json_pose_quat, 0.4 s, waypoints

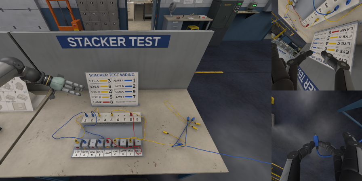R 133 -841 188, -12 -8 -99, 78 61 -15, 7, tips 0 -13 144, 23 78 145, 0 12 146, -23 78 145. L 615 362 315, 22 -72 -65, 61 62 -49, 23, tips 0 21 145, 23 -102 129, 0 -19 147, -23 -99 133. Base. Head 0 45. Camera 135 -1 790, 71 0 -71, 0 -100 0
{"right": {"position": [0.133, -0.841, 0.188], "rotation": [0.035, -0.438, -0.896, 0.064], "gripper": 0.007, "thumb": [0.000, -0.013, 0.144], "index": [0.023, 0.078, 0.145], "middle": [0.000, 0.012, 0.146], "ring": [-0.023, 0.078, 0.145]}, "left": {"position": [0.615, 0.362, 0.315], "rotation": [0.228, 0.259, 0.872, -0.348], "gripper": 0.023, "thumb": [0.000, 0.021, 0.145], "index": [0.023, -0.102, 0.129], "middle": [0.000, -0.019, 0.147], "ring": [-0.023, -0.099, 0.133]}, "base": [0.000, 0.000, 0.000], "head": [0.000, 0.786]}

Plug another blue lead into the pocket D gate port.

{"right": {"position": [0.087, -0.867, 0.197], "rotation": [0.035, -0.437, -0.896, 0.068], "gripper": 0.000, "thumb": [0.000, 0.002, 0.138], "middle": [0.000, -0.011, 0.135], "ring": [-0.023, 0.077, 0.145]}, "left": {"middle": [0.000, -0.020, 0.147], "ring": [-0.023, -0.102, 0.129]}}
